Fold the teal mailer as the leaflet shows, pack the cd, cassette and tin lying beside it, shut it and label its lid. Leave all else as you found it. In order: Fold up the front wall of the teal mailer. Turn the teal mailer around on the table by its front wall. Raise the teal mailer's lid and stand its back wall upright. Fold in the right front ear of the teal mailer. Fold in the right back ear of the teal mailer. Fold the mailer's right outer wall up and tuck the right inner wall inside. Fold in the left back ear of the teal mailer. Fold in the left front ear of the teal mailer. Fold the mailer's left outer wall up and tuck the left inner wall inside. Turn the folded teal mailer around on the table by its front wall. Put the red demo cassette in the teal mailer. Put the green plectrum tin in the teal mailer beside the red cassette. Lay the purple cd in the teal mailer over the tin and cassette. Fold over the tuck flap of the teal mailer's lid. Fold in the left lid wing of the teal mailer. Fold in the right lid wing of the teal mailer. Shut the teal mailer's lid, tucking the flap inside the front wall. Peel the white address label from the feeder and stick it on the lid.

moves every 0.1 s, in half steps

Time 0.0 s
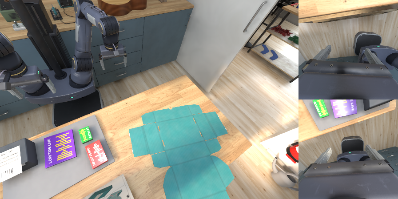C554 R392626337500600500406500467110e332601374 L460638400500600500406500466110e414593462

R498498501 L498498501
R498494501 L498494501
R496484501e500484500 L496482501e500484500
R497466503e496464501 L496466501e500466500
R497452503e500454500 L496452501e500456500
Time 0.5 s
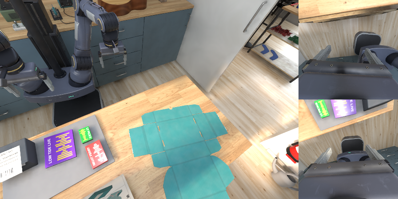C554 R392621337500600500406500467110e332597374 L460633400500600500406500466110e414590462

R498444501e508458506 L499444503e501456497
R498446501e506456505 L498446501e501456497
R498450501e500454500 L498450501e500454500
R498452501e499454498 L496454501e500454500
R498452501e500454500 L498452501e500454500
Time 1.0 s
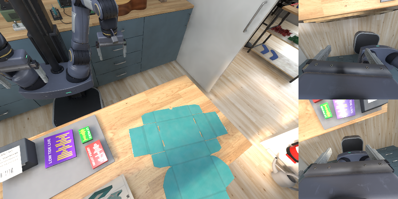C554 R393608337500600500406500467110e333585375 L460620400500600500406500466110e414578462

R496452501e499454498 L499452503e500454500
R496460501e494456494 L498460501e498454501
R496472501e492462496 L496472501e498462501
hold
hold
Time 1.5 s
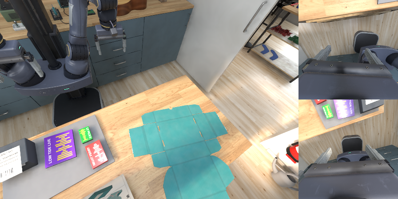C554 R392601337500600500406500467110e332575374 L460613400500600500406500466110e414568462

hold
hold
hold
B500501500
B501505501
B503513503
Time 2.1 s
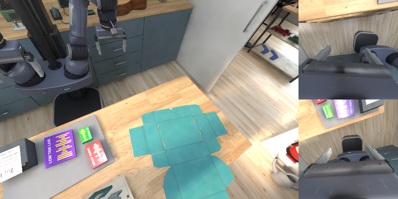C554 R393601337500600500406500467110e333575374 L461613400500600500406500466110e415568462

B504521505
B506530507
B507537508
B509545510
B510550511
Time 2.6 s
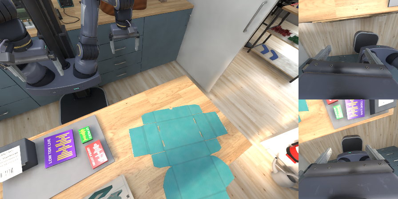C554 R412601341500600500407500464110e351576377 L478613406500600500407500464110e430568467

R499498503 B511556512
B512561513
B512564514
B513568515
B513570516
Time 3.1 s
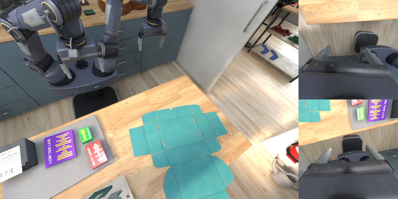C554 R450601350500600500409500460110e387576383 L512613418500600500409500459110e461568476

B514572516
B514571516
B514572516
B513569515
B513566515
